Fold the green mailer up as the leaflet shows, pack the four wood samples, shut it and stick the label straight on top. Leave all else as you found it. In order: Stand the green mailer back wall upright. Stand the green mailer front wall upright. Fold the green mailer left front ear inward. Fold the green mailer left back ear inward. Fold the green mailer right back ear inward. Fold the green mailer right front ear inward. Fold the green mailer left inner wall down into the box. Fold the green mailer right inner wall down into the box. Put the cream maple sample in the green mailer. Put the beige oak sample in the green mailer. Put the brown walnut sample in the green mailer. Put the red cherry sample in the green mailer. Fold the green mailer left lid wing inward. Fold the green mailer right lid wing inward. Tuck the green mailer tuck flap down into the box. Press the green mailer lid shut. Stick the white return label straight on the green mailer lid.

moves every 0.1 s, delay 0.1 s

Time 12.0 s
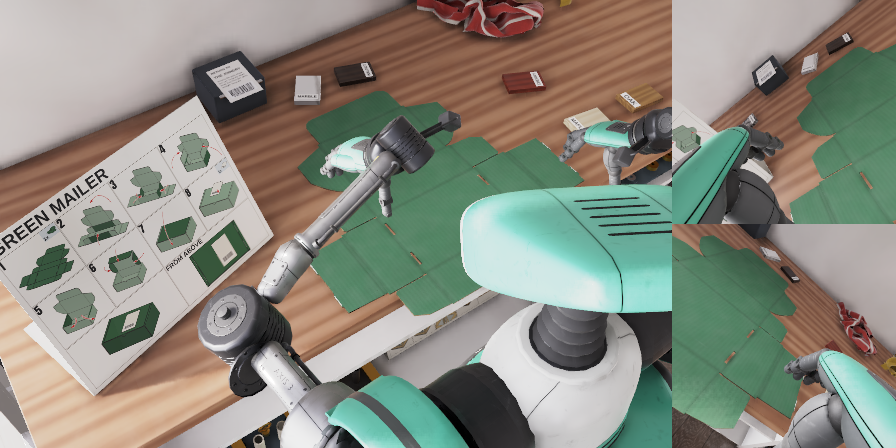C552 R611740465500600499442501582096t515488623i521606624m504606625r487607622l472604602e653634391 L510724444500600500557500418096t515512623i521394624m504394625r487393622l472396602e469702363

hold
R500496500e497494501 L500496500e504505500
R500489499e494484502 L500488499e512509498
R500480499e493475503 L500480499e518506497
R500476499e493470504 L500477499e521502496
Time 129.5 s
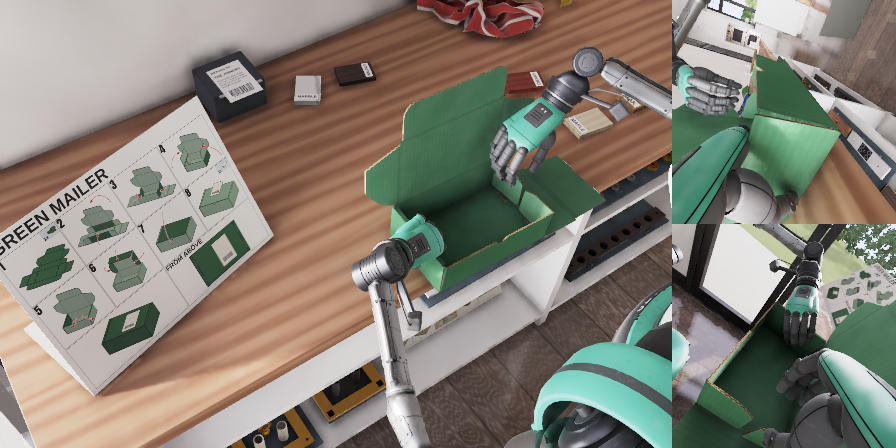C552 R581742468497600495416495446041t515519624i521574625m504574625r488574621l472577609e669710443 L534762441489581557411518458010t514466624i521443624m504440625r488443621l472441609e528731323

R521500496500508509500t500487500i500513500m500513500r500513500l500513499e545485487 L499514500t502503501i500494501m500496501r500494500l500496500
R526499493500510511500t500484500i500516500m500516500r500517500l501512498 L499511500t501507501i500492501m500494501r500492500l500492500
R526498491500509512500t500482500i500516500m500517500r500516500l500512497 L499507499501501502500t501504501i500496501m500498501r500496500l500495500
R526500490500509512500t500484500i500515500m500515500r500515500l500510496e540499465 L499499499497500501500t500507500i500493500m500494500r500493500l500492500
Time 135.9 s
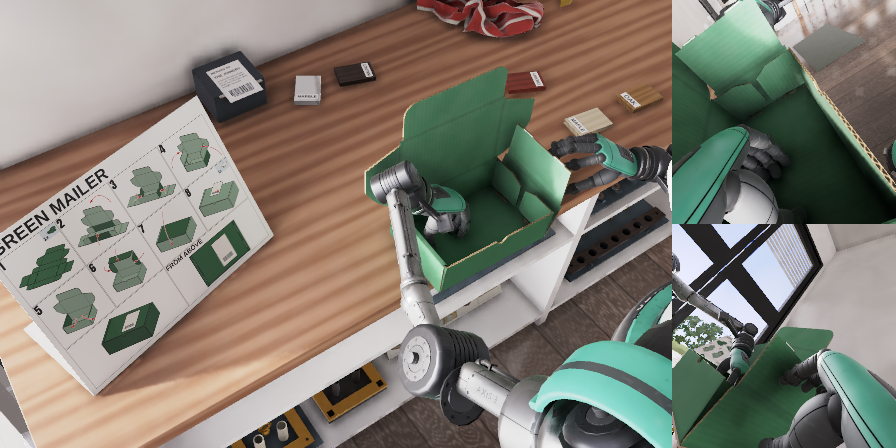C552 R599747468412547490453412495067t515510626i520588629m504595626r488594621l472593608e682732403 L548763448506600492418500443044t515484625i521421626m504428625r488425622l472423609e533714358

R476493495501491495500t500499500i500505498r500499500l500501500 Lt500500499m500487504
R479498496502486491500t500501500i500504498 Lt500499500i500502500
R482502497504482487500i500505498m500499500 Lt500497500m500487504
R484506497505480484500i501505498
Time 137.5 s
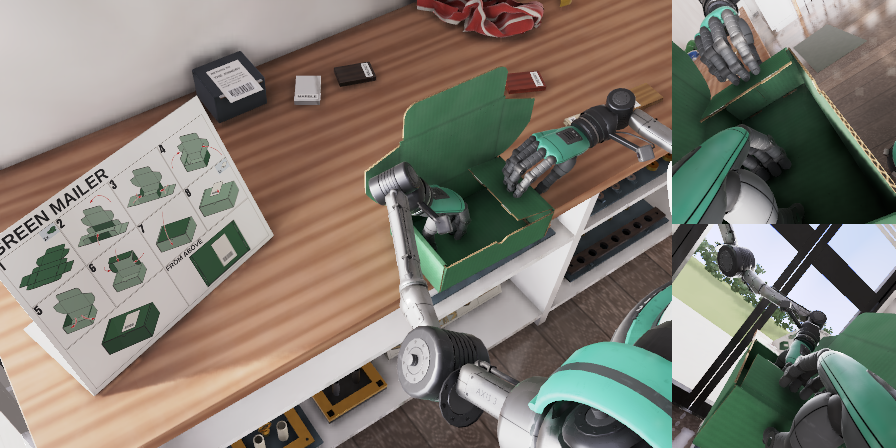C552 R585749463449580469431440459049t515520624i521583625m504585625r488582621l473583609e677722428 L548763448506600493418501442039t515480624i521426625m504427625r488425622l472423609e533715358

R499503502503500498500t500503500i500496500m500494500r500496500
R496506502511500493500r500497500l500497500e509491505 Lm499483505
R494510501519501487500t500503500i500497500m500495500r500497500l500498500e513486507
R493512502522503485500t500503499i500496500m500495500r500497500l500497500
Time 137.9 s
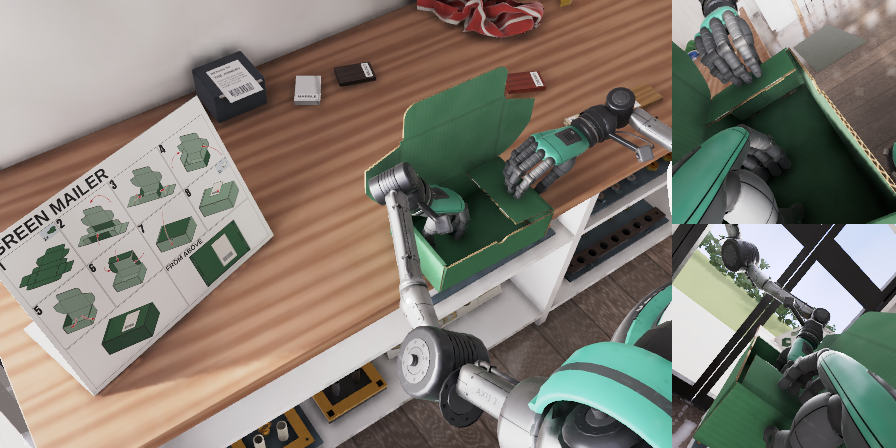C552 R584750463452584475429446455044t516522624i521580625m504581625r488577621l473578609e679720429 L548763448506600493418501442039t515480624i521426625m504427625r488425622l472423609e533715358

R493514503521503485500t500504499i500496500r500497500
R494517504517503485500i500496500m500497500r500497500l500497500
R495519506512503486500
R497520508504502489500t500503500i500496500m500498500
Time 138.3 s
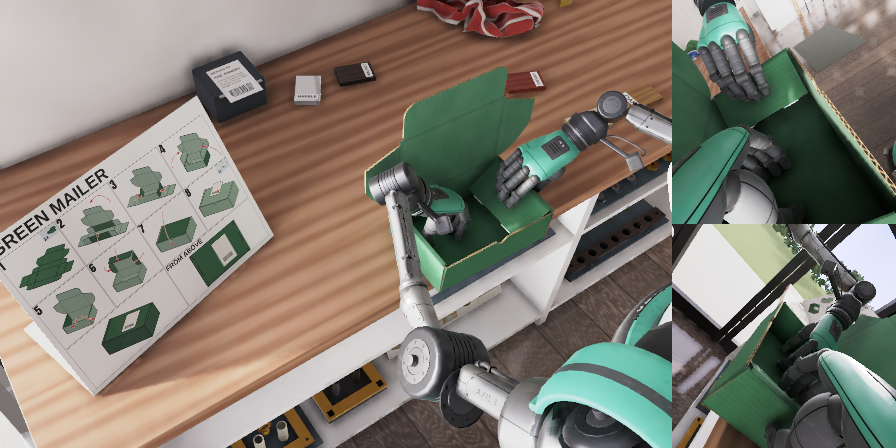C552 R583756464472596503418478447038t516524623i521578625m504577625r488573621l473575609e682715432 L548763448506600493418501442040t515480624i521426625m504426625r488425622l472423609e533715358

R498518508499501492500i500496500m500498500r500499500l500499500
R500512507497500496500t500503500m500497500r500498500l500498500
R501506506498500500500t500504500i500496500m500497500r500499500
R502503505499500502500t500505499i500495499m500497499r500499500l499498500
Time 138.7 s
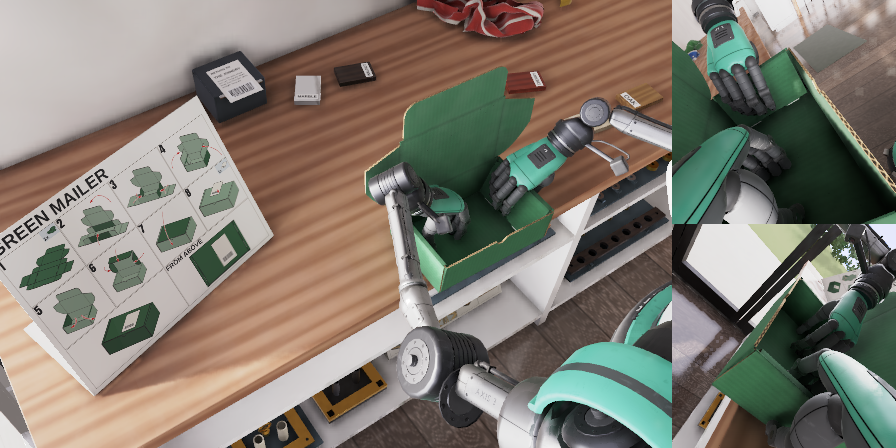C552 R582762467484599506416490447032t516527623i521575625m504574625r488572621l473574609e678715435 L548763448506600493418501442040t515480624i521426625m504426625r488425622l472423609e533715358

R502502505499500503500t500506499i500495499m500496499r500499500l499498500 Lm499483504
R501501504499500504500t500506498i500494499m500496499l500497500
Rt500506498i500494499r500498500
R500500503500500501500t500506498i500493499m500495499 L500511499
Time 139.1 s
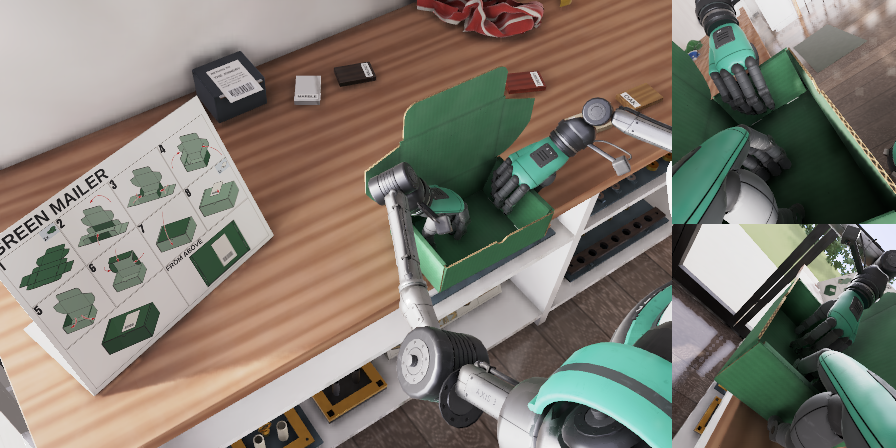C552 R583763467480598505416485447026t516532623i521573625m504573625r488572622l472571609e679716434 L548763448506600493418501442040t515480624i521426625m504426625r488425622l472423609e533715358

Rt500507499i499492499r500497499
R500501502t500508498i499492499m500495499
Rt501510497i499491498m500495499l500499500
Rt501512496i500490498m500494499l500498500
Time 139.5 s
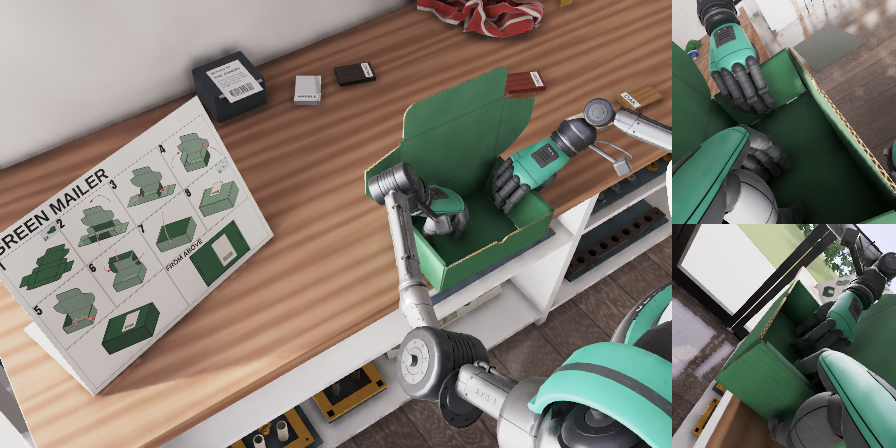C552 R583763467479598505416485447024t516533623i521572625m504571625r488570621l473569609e679716433 L548763448506600493418501442040t515481624i521426625m504425625r488425622l472423609e532715358

Rt501513496
Rt501513496i500489498m500493499
Rt501515495m500493498r500498500
R500500503499500501500t502516495i499488497m500492498
R501499504499499503500t502517494i499487497l500499500
R502498504499499505500t502518494i499486497m500491498r500497499
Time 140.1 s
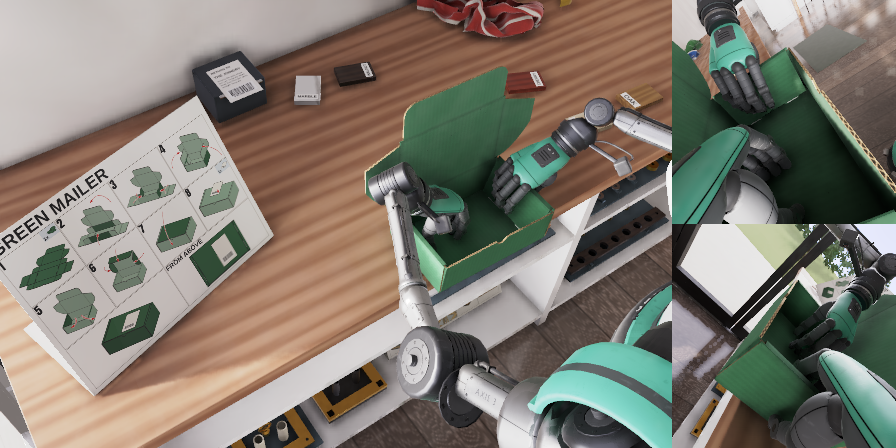C552 R583763467478597504417483447022t516534623i521571625m504571625r488570621l473568609e679716433 L548763448506600493418501442040t515481624i521426625m504425625r488425622l472423609e532715358

R502498504499499507500t502519493i500485496m500491497r500496499
R502497504499499508500t502520492i500485496m500490497l500498500
R501496503499499508500t502522492i500485496m500490497
R501496503499499507500t502522491i499486496r500497500l500498500 Lm499485505
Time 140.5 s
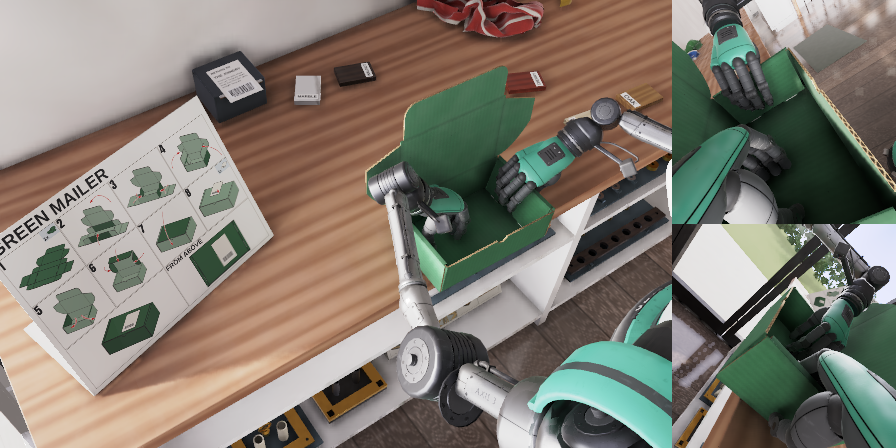C552 R584763468469595502420475446017t516536622i521567625m504567625r487568621l473567609e680717432 L548763448506600493418501442040t515481624i521426625m504425625r488425622l472423609e532715358

R501496502499499507500t502524490i499486496l500498500
R500496502499500505500t502525489i499486496m500492497r500498500l500497499
Rt502526488r500497499
R499497501500500501500t502527487i500487496m500493498 Lm499485504
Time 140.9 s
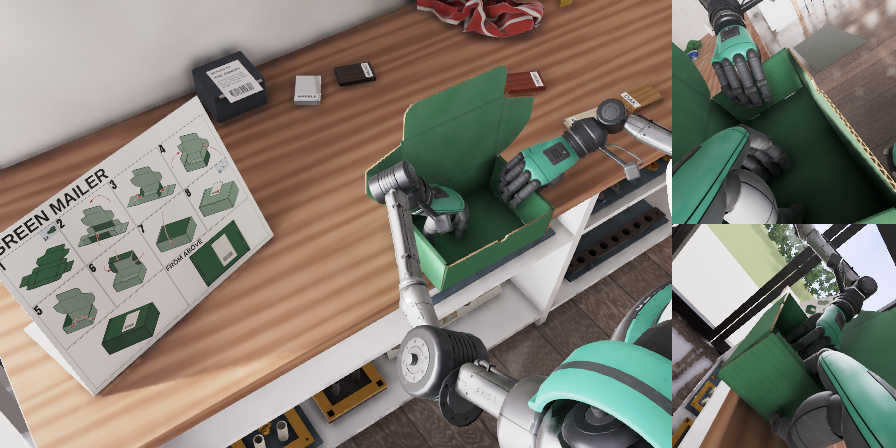C552 R584762469462593501422469445010t516537623i521562624m504563624r487565621l472566609e680719429 L548763448506600493418501442040t515481624i521426625m504425625r488425622l472423609e532715358

Rt502529486i500487496m501493498r500497500
Rt503530485
Rt503532484i499487496m500493498
Rt503533483i499486495m500493497r500497499
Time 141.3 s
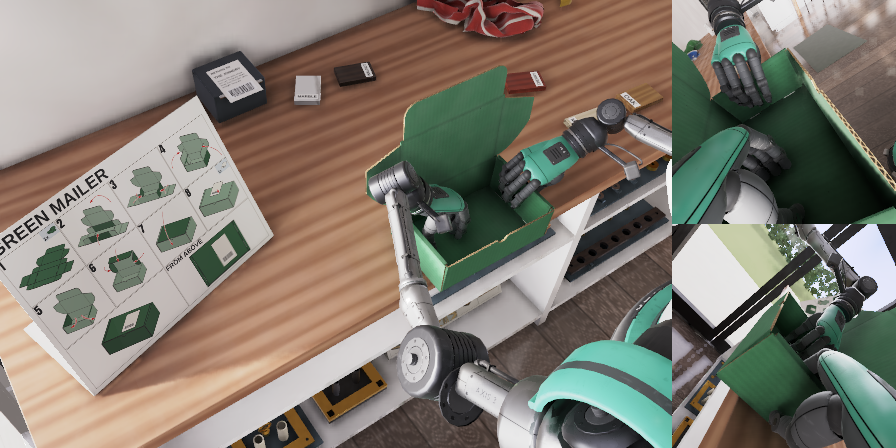C552 R584762469462593502422469445008t517538623i522560624m505561624r487563621l472565609e680719429 L548763448506600493418501442040t515481624i521426625m504425625r488425622l472423609e532715358

R499497500t503534482i499486495m500492497l501498500
R498498500502500502500t499514495i499493498m500496499r500499500l500499500
R497501501509501504500t500502499i500501500m500501500r500501500l500501500
R496504502515501506500t500501499l500501500
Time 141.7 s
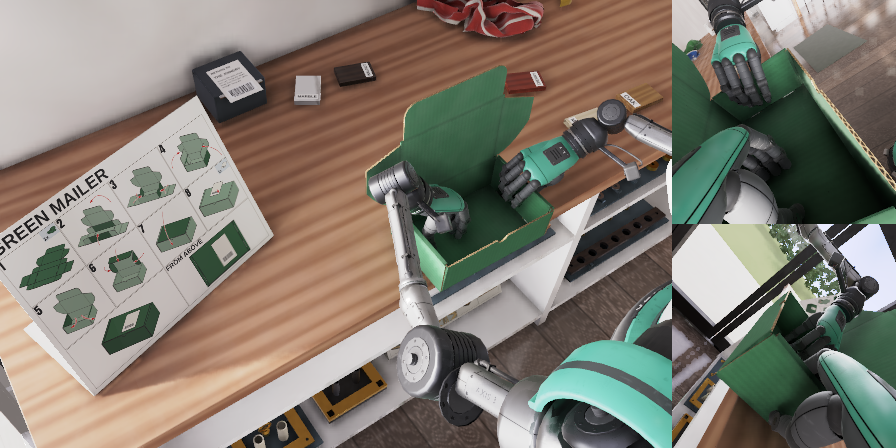C552 R584762469462592505422470445007t517537624i521558624m504559624r487561621l473564609e681719429 L548763448506600493418501442040t515481624i521426625m504425625r488425622l472423609e532715358

R496508502517501506500t499502499r500501500 L500512497
R496511503517502505500r500499500l500498500
R495512503517502504500t497498501i499504501m500502501r500498501 Lm500486504
R496512502514501503500t498503500i499502501m500501501r500496501l500495500
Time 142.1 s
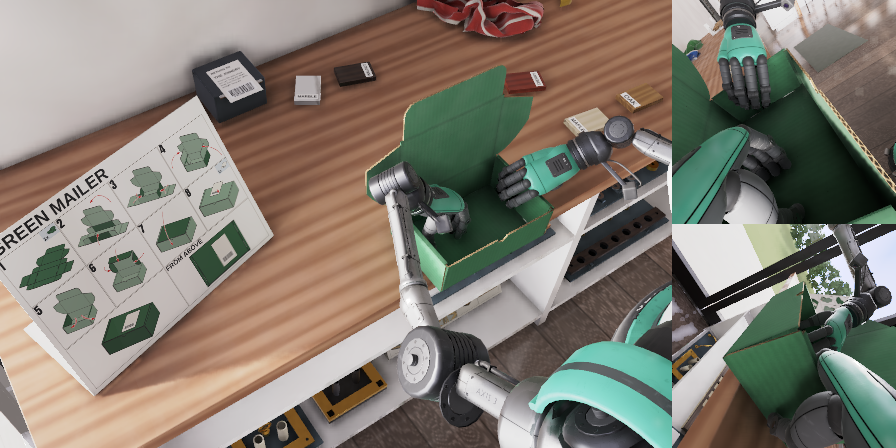C552 R582763471454584528423478440011t517534624i522560624m504560624r487562621l473564609e685720424 L548763448506600493418501442040t515481624i521426625m503425625r488425622l472423609e533715358

R498517500508500501500t499504499i499500500
R500520500t500506499i500498500m500499500r500497500 Lm501487504
R500521499t499500500r500503500l500503500
Rr500503500 Lm501488504
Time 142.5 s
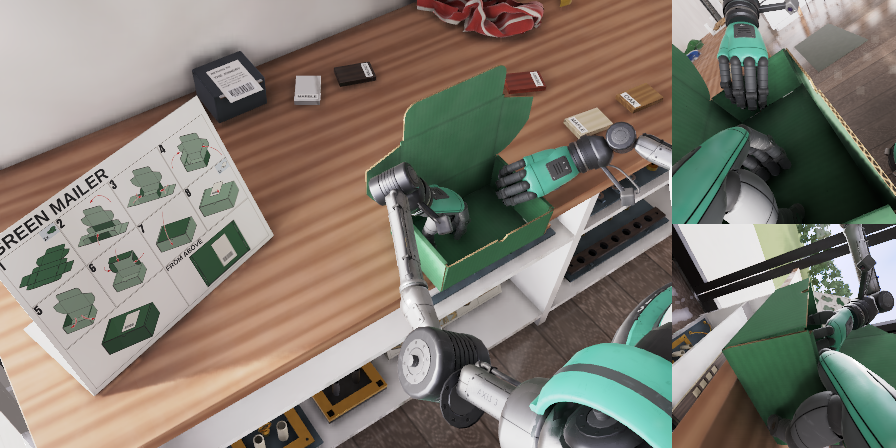C552 R581762472453581534423481439013t516533625i521561625m504561625r487558622l473560609e686721422 L548763448506600493419501442041t515481624i521426625m503424625r488425622l472423609e533715358

R500521500t499500500
Lm501488504
hold
Lm502489504
Rt499501499
hold
Lm502490504
Rt500502500
Rt501500500i500497500m500496500r500495500l500496500
hold
